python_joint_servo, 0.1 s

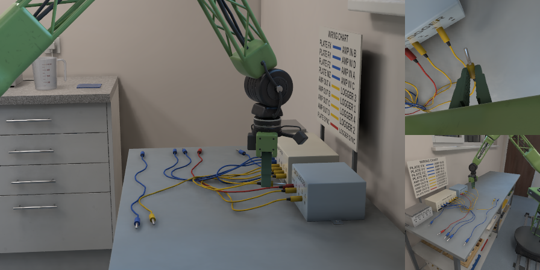R joints 16 43 106 1 32 28, 807 -206 81, -1 1 -100, -69 -72 0, 12. Torso joints 658. Base. Camera -197 -1272 538, 59 77 -22, 79 -61 -1
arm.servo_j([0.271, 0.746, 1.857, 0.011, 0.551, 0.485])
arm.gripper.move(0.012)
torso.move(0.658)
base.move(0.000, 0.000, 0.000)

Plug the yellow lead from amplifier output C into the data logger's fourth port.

arm.servo_j([0.283, 0.810, 1.802, -0.005, 0.530, 0.329])
arm.gripper.move(0.000)
